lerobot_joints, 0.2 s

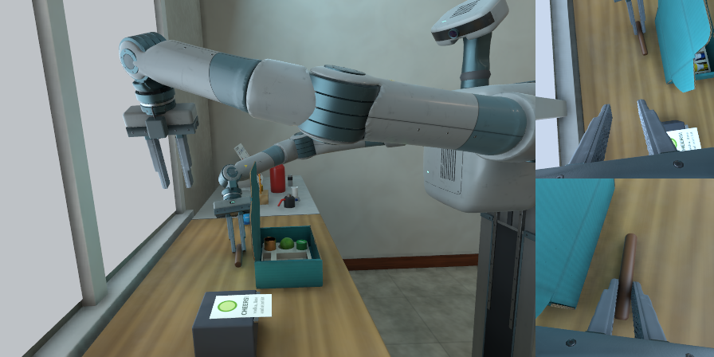R joints 82 32 -98 67 -57 65 -69, 702 -128 841, -13 55 -82, 99 8 -10, 20. L joints 98 22 -74 47 -78 98 -61, 785 172 1126, 0 -37 -93, -100 0 0, 40. Torso joints 686. Base. Camera 571 853 1248, 3 -98 -18, -100 -2 -5
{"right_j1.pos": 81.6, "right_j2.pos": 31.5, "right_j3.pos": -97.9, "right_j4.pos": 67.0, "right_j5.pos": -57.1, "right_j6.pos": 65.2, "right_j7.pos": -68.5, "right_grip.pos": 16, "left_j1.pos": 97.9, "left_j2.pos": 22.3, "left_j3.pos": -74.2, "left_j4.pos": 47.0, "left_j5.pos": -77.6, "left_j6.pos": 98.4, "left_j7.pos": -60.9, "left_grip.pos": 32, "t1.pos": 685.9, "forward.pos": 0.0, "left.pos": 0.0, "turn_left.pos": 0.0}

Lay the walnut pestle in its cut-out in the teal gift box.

{"right_j1.pos": 83.0, "right_j2.pos": 31.1, "right_j3.pos": -97.6, "right_j4.pos": 66.4, "right_j5.pos": -57.0, "right_j6.pos": 66.3, "right_j7.pos": -68.0, "right_grip.pos": 10, "left_j1.pos": 97.9, "left_j2.pos": 22.3, "left_j3.pos": -74.2, "left_j4.pos": 47.1, "left_j5.pos": -77.6, "left_j6.pos": 98.4, "left_j7.pos": -60.8, "left_grip.pos": 32, "t1.pos": 685.9, "forward.pos": -0.1, "left.pos": -0.1, "turn_left.pos": 0.0}
